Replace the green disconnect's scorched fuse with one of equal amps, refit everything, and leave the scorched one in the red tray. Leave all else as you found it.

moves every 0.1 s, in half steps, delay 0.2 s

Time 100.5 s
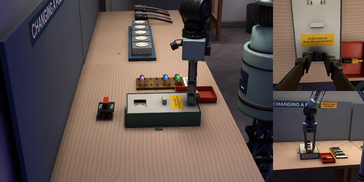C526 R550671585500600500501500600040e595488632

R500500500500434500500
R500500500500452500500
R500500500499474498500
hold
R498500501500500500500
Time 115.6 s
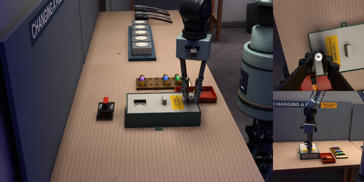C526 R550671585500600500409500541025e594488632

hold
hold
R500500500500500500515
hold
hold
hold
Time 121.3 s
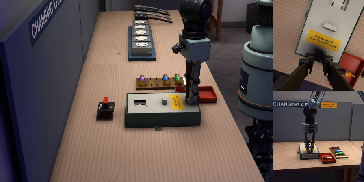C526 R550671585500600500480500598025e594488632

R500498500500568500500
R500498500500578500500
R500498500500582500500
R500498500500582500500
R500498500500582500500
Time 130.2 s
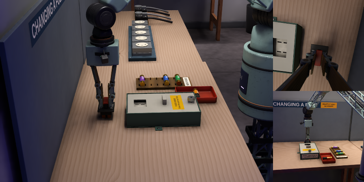C526 R466676587500600500400500499018e548522636

R500490500
R500476500
R500454500
R503436501
R519422499
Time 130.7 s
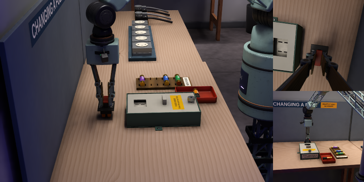C526 R466673587500600500400500499018e549520637

R537420497
R564436494
R586462494
R598484491
R599496492
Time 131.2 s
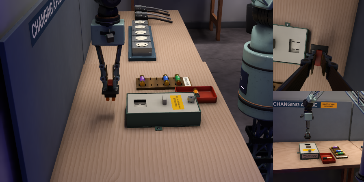C526 R476655587499600499400499499018e563505640

R588508493
R571518494
R544524496
R519524499
R503516501
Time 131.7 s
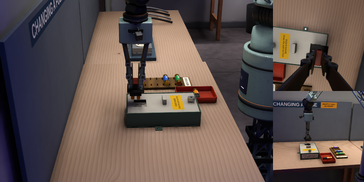C526 R498656584499600500400499499018e574497638

hold
hold
hold
R500510500
R500522500
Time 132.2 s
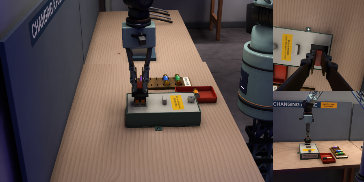C526 R499659584500600500400500499018e572499638

R500528500
R500524500
R500518500
R500514500
R500512500
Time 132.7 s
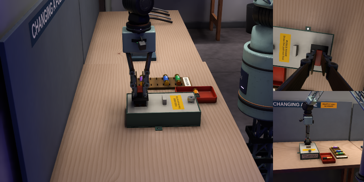C526 R499664584500600500400500499018e570501636

R499512498
hold
R500506500
hold
hold
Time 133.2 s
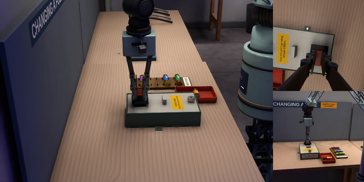C526 R499667584500600500400500499018e569502635

R500508500
R500512500
R500516500
R500518500
R500522500
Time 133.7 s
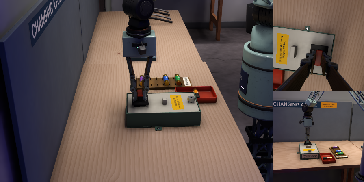C526 R499668584500600500400500499018e569503635

R500528500
R500534500
R500540500500500500500
hold
R500534500
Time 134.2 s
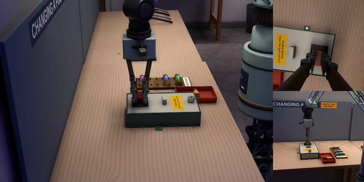C526 R499670584500600500400500499018e568504634

hold
hold
R500524500
R502516499
R502506499
R502496499
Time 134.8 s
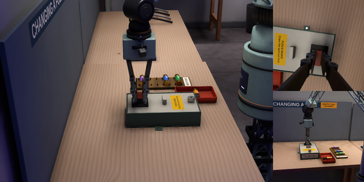C526 R499670584500600500400500499018e568504634

R500494500
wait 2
R502494499500500500540
R502494499500500500540
R502494499500500500540
R500496500500500500540
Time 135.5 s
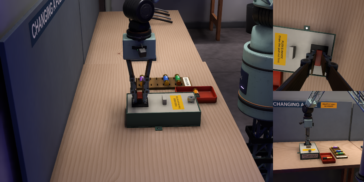C526 R499670584500600500400500499018e568503634

hold
hold
hold
hold
R500496500
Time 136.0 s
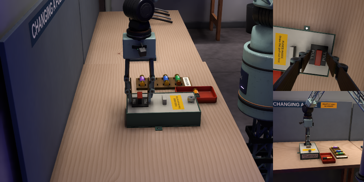C526 R499669584500600500400500499060e568503635

R501486502
R500472500
R500454500
R500438500
R500424500
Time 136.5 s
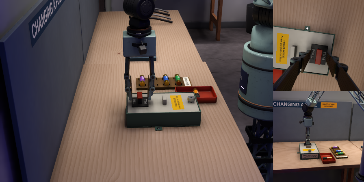C526 R499665584500600500400500499060e571500636

R500420500
R500426500
R500442500
R499464498
R500482500
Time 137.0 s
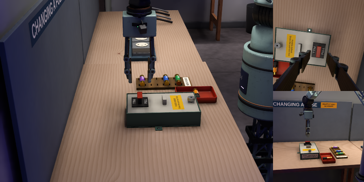C526 R499645584499600499400499499060e578492642

R500494500
hold
hold
hold
hold
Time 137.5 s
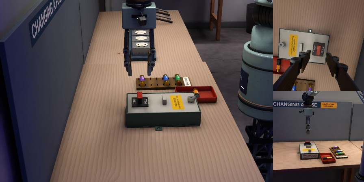C526 R499642584500600500400500499060e579492642

hold
hold
hold
hold
hold
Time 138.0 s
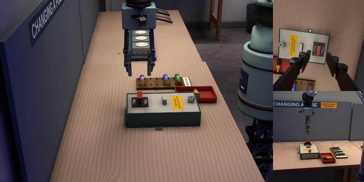C526 R499642584500600500400500499060e579492642

hold
hold
hold
hold
hold
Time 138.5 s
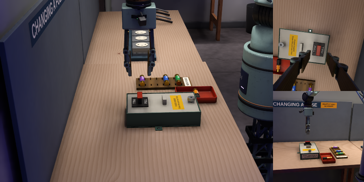C526 R499642584500600500400500499060e579492642

done
